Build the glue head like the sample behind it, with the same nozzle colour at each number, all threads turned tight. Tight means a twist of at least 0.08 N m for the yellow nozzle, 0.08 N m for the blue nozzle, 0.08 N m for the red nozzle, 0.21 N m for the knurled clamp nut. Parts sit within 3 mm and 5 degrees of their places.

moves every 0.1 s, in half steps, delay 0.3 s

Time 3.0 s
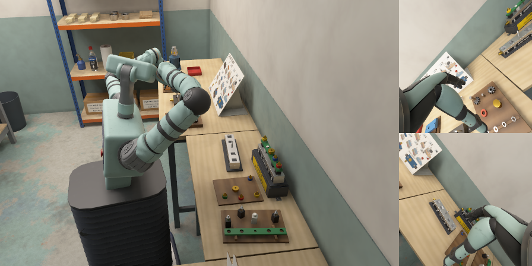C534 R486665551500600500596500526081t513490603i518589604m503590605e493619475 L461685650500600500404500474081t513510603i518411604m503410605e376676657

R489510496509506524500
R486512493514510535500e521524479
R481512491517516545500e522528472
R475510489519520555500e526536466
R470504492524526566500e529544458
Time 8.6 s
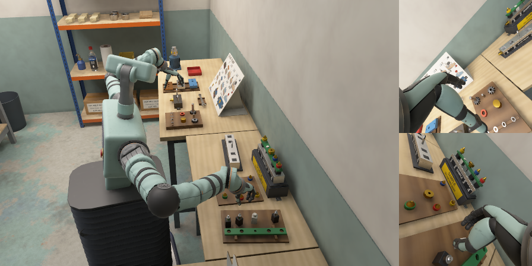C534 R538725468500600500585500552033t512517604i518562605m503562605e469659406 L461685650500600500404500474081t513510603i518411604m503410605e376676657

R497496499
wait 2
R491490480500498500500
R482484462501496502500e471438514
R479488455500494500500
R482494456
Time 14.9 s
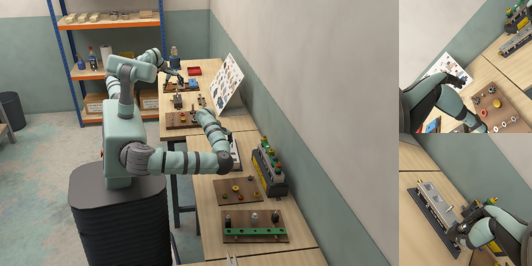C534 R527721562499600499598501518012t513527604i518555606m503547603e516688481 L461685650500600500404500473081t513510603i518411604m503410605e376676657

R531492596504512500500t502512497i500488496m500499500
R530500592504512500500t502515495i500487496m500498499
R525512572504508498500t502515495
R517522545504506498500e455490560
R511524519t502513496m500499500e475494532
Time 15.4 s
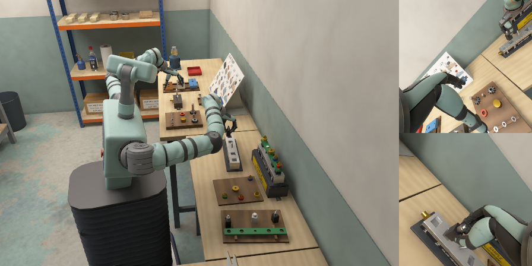C534 R535720589499600499600501506014t514525605i518554606m503549604e508685510 L461685650500600500404500473081t513510603i518411604m503410605e376677657

R507520501e492500512
R504514494502500499500
hold
R498500496
R498498496t503512497i499488496m500501500
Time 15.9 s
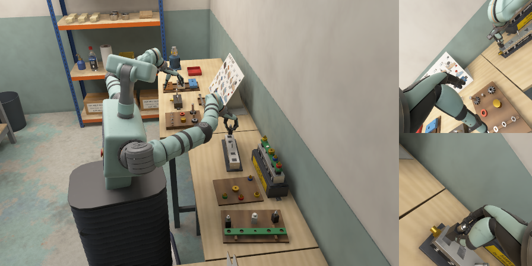C534 R538726599500600500600500502013t513526604i518555606m503547603e498682524 L461685650500600500404500474081t513510603i518411604m503410605e376676657

Rt503511497
hold
hold
Rt502511497
hold
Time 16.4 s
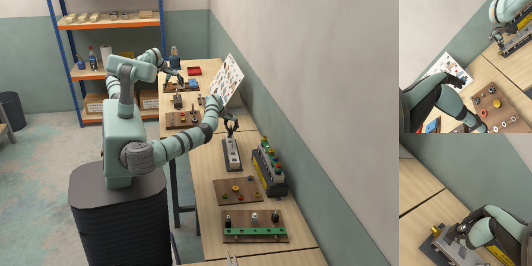C534 R538726599500600500600500502013t513526604i519555606m503548603e498683524 L461685650500600500404500474081t513510603i518411604m503410605e376676657

R497494495
hold
R497496495
hold
R498496496
R498496496
R496500491500506500500
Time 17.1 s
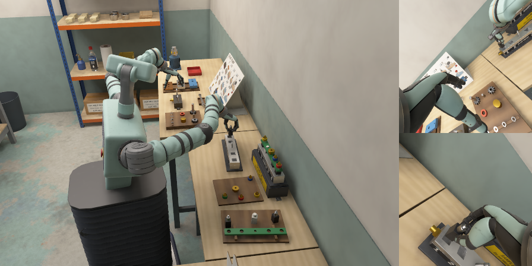C534 R538726598500600500600500502013t513525604i519554606m503548603e498683524 L461685650500600500404500474081t513510603i518411604m503410605e376676657

R494506487500510500500
R495506489
R496504495500502500500
R498502496
R498500496
hold
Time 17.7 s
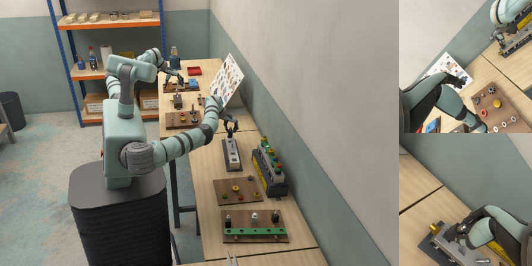C534 R538728597500600500600500498013t513525604i519554606m503548603e499684523 L461685650500600500404500474081t513510603i518411604m503410605e376676657

hold
hold
R496498497
R496500497
R496502497
R498504496
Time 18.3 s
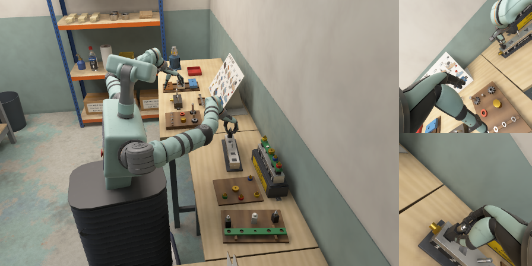C534 R538729597500600500600500498013t513525604i519554606m503548603e498684523 L461685650500600500404500474081t513510603i518411604m503410605e376676657

R498504496
R498496496t503513496
hold
hold
hold
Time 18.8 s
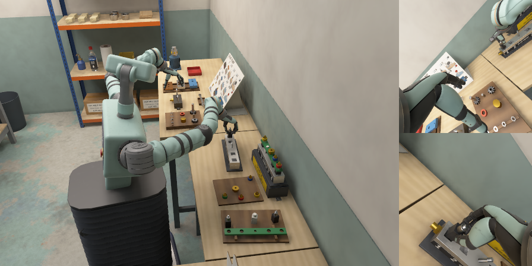C534 R538729597500600500600500498013t513525604i519554606m503548603e498684523 L461685650500600500404500474081t513510603i518411604m503410605e376676657

hold
hold
R499494498
R499488498
R498484496
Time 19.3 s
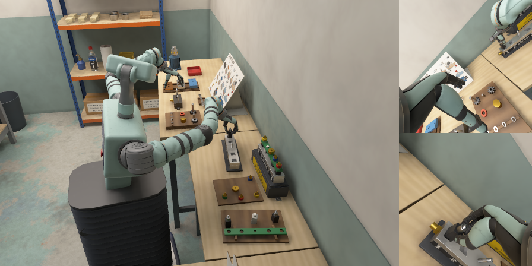C534 R538729597500600500600500498013t513525604i519554606m503548603e498684523 L461685650500600500404500474081t513510603i518411604m503410605e376676657

R496482495
R496486495
R498490496t503513496i498487496m500499500
hold
hold
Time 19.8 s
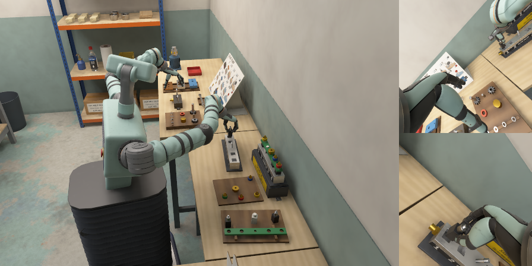C534 R538726597500600500600500498013t513525604i519554606m503548603e498683523 L461685650500600500404500474081t513510603i518411604m503410605e376676657

hold
R496502497500504500500i500488496m500501500
R496506497500506500500t502512497e490496511
R496506497e493494508
R498506496e496494506
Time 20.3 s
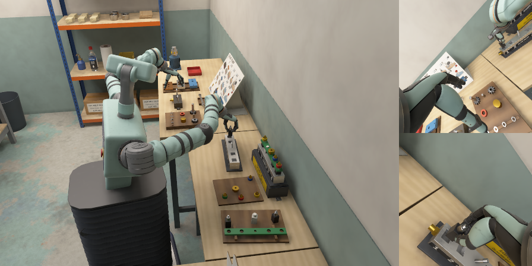C534 R538726597500600500600500497013t514525604i517555606m503547603e498683523 L461685650500600500404500474081t513510603i518411604m503410605e376676657

Re498494505
R498500496
hold
Rt501511497i500489497e495490504
Ri500490497
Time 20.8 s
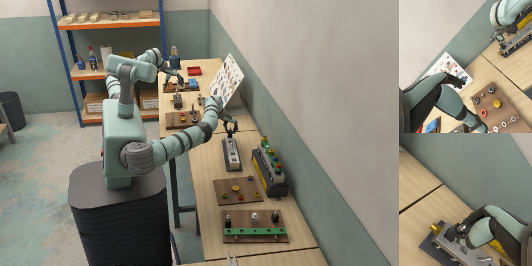C534 R538729597500600500600500495014t514525605i517554606m503548603e498682525 L461685650500600500404500474081t513510603i518411604m503410605e376676657

hold
Rm500500501
Rt502510497
hold
R496498495500502500500t502509498i499491498m500501500
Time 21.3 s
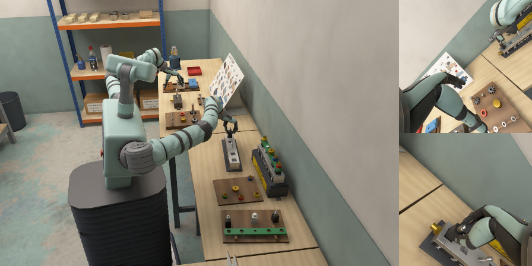C534 R537729597500600500600500495014t513525605i518554606m503548603e498680525 L461685650500600500404500474081t513510603i518411604m503410605e376676657

R496502495t502508498
R498502496
R498504496t502508498i499492498
R498506496
R498508496
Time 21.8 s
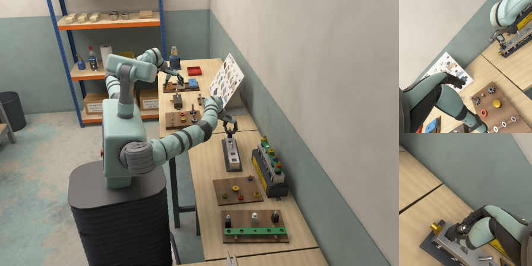C534 R537729597500600500600500494014t513525605i518554606m503549604e497680525 L461685650500600500404500474081t513510603i518411604m503410605e376676657

R498510496t502509498
R499494498t502510497i500491497
hold
hold
R497496495
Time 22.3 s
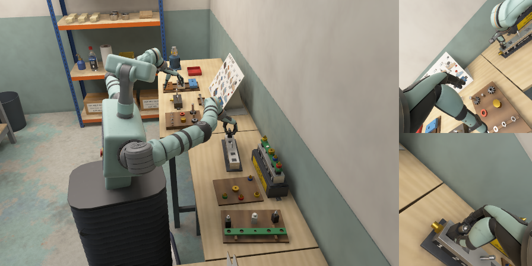C534 R537730597500600500600500494015t513524605i517554606m503549604e497681525 L461685650500600500404500474081t513510603i518411604m503410605e376676657

hold
hold
R498492496502500499500t502513496i499488496m500498499
R498486496t502515495i499486495
R498482496t502516495m500498499
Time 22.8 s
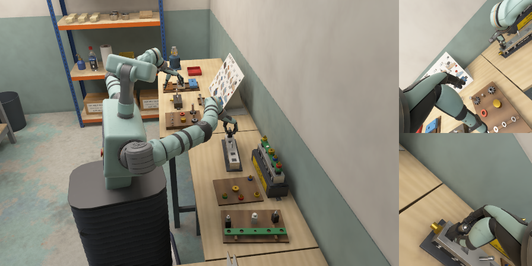C534 R537730597500600500600500494014t513525604i518555606m503549604e497681525 L461685650500600500404500474081t513510603i518411604m503410605e376676657

R496482497
R496488497
R498492496
R498494496
hold
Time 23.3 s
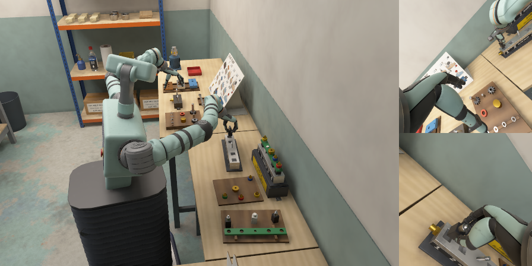C534 R537727597500600500600500494013t512526604i518555606m503547603e498680524 L461685650500600500404500474081t513510603i518411604m503410605e376676657

hold
R500504496502502504500t503514496
R501510493503504507500
R501510493503504507500
R502508495503502507500i499487496
R500506496504500509500
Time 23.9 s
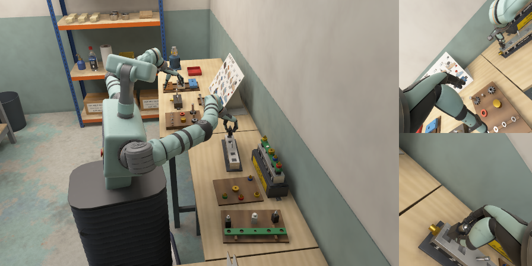C534 R538727597499600501600501494013t512526604i518555606m503547603e498680524 L461685650500600500404500474081t513510603i518411604m503410605e376676657

R498502496504500509500t503513496
Rt503512497i500488497
Rm500501501
Rt503511497i500488496
Rt502510497
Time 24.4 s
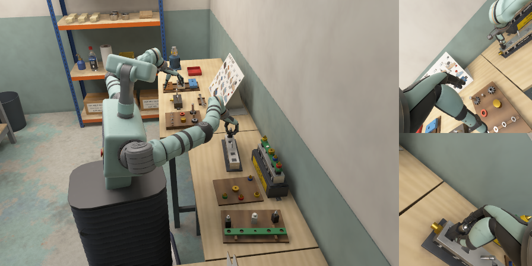C534 R538730597491599504599509492013t512526604i517555606m503547603e498681524 L461685650500600500404500474081t513510603i518411604m503410605e376676657

Rt502508498i499490497m500501500
Rt502507498i499491497
Rt502508498
R499500498t502510497i499490497
R497504499t502513497i499488497m500499500
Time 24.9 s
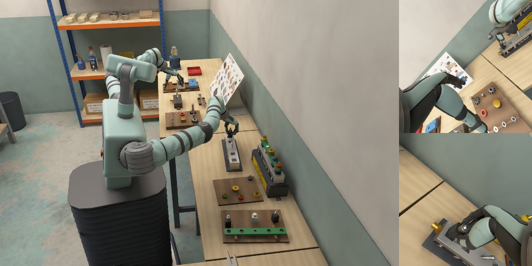C534 R538730597491599504599510492014t513525605i518554606m503549604e498681524 L461685650500600500404500474081t513510603i518411604m503410605e376676657

R497504499t503515495i499487496
R499506498t503517495i499486496m500498500
R498496496t503515496i500487496
R498496496
hold
hold
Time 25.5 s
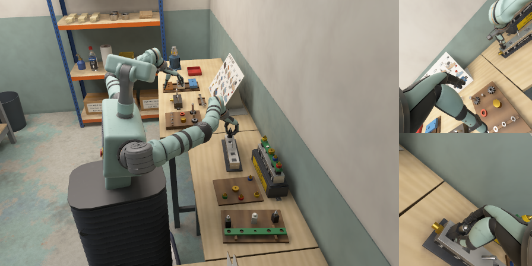C534 R538730597491599504599510492013t512525604i517554606m503548604e498681524 L461685650500600500404500474081t513510603i518411604m503410605e376676657

hold
hold
R499498498t503509497i499490497m500502500
R499494498t503506499i499492498m500503501
R496494497t503505499i499493498m500503501
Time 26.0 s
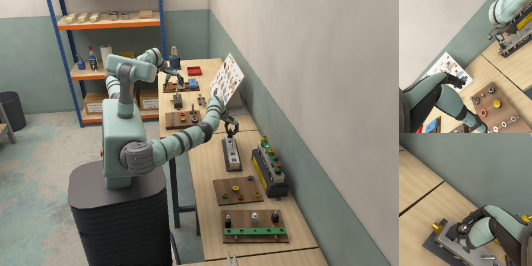C534 R538730597491599504599510492012t512526605i519554606m503547604e498681524 L461685650500600500404500474081t513510603i518411604m503410605e376676657

R495494498t502505499
R494496496i499494498
Rm500501500
R498498496
R498500496t501508498i499492498
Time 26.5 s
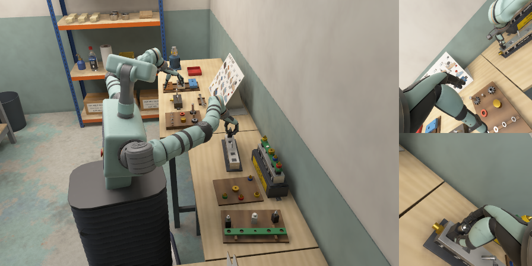C534 R538730598490599504599510492015t514524605i518554606m503550605e498681524 L461685650500600500404500474081t513510603i518411604m503410605e376676657

R498500496t501510497i499491497m500499499
R498500496t501512497i500490497m500498499
R498502496i500489497
R498502496t502514495i500487496m500498499
R498504496t502514496e495496504
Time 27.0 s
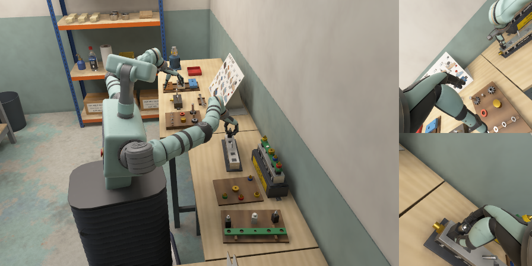C534 R538731598490599504599510492015t513525605i517555606m503550604e498682524 L461685650500600500404500474081t513510603i518411604m503410605e376676657

R498506496t502513496i499488496m500499500e495494504
R498506496e495498504
R498508496e495500504
R498506496i499489496e495500504
Rt502512497i499489497
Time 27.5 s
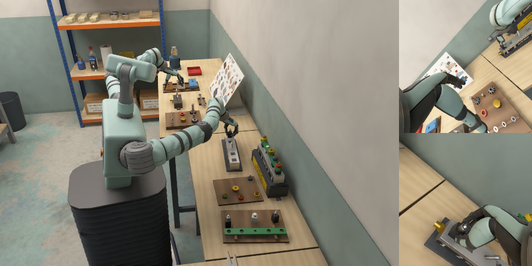C534 R538733597490599504599510492013t513525604i518554606m503548603e497681525 L461685650500600500404500474081t513510603i518411604m503410605e376676657

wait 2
Rt501507498i500493498
Rt500501500i500499500
R498496496500498500500t500499500i500501500m500501500
R498490496t500499500i500502500m500502500
R497472493498500496500t500499499i500502499m500503500
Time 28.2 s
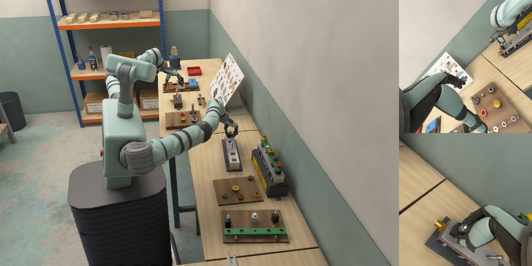C534 R538734597490599504599510492014t513525605i518554606m503548604e497681525 L461685650500600500404500474081t513510603i518411604m503410605e376676657

R497454484497502493500t500498499i500503499m500503500
R501444455497504493500t500493500i500507500m500510501
R504444423497504493500t500494500i500506500m500511501
R506462400497504493500m500509501e557468409
R508482390497504493500i500501500
